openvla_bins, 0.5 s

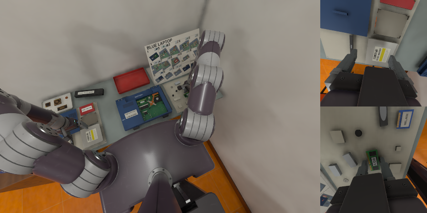R 209 -97 968, 0 41 91, 52 78 -35, 39. L -499 143 771, 1 40 91, 92 -37 16, 94. Base. Camera 865, 0 -40 -91

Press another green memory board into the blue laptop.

127 120 110 127 128 128 72 128 128 128 128 128 128 255 128 128 128
